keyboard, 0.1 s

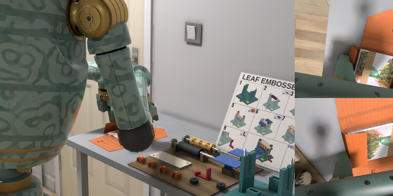R -2 535 1427, 14 98 15, -63 -3 78, 0. L -111 543 1563, 14 98 15, 63 3 -78, 0. Camera 558, 0 27 96, 100 -1 0

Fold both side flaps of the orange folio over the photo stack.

R> f2 L> d1 s1
